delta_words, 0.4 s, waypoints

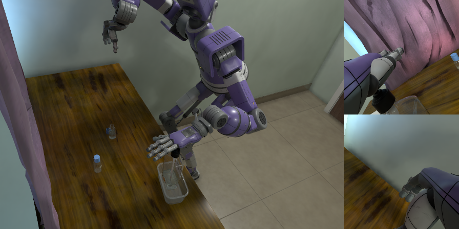R -189 657 1125, 0 100 0, -58 0 82, 63, tips 15 8 124, 21 86 126, 4 86 126, -13 86 122. L 79 795 645, -38 88 -28, 72 47 50, 30, tips 56 -104 75, 27 -143 96, 4 -154 102, -17 -144 97. Camera 958, 8 67 73, 99 -12 0

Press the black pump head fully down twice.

R near 1 close 1t500500500i500501500m500500500r500500500 L left 1 down 9 tipaway 0 open 1t500500500i500500500m500500500r500500500
